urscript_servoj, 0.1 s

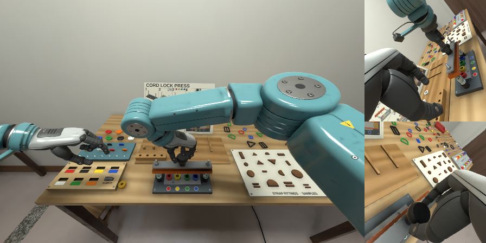R joints 117 -5 -101 86 93 -113 161, 467 -2 152, 1 1 -100, 29 -96 -1, 22, tips 15 21 124, 16 71 125, 7 45 63. L joints 119 89 -102 122 132 -46 -47, 435 254 202, 15 -34 -93, -39 84 -37, 25, tips 15 -19 125, 16 -74 126, 6 -44 74. Torso joints 207. Base. Head 0 35. Camera 199 0 497, 81 0 -58, 0 -100 0
servoj([2.0426, -0.0957, -1.7598, 1.5044, 1.6316, -1.9809, 2.8100]) # right
rq_move(197) # right
set_thumb([0.015, 0.021, 0.124]) # right
set_index([0.016, 0.071, 0.125]) # right
set_middle([0.007, 0.045, 0.063]) # right
servoj([2.0710, 1.5606, -1.7791, 2.1357, 2.2982, -0.8097, -0.8281]) # left
rq_move(188) # left
set_thumb([0.015, -0.019, 0.125]) # left
set_index([0.016, -0.074, 0.126]) # left
set_middle([0.006, -0.044, 0.074]) # left
set_torso([0.207])
set_base([0.000, 0.000, 0.0000])
set_head([-0.0013, 0.6195])

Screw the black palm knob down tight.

servoj([2.0395, -0.1455, -1.7930, 1.3607, 1.7587, -2.0095, 2.9704]) # right
rq_move(237) # right
set_thumb([0.020, 0.049, 0.116]) # right
set_index([0.019, 0.045, 0.117]) # right
servoj([2.0675, 1.5583, -1.7823, 2.1344, 2.2987, -0.8053, -0.8316]) # left
rq_move(189) # left
set_thumb([0.016, -0.019, 0.125]) # left
set_torso([0.209])
set_base([0.000, 0.000, -0.0001])
set_head([-0.0016, 0.6224])
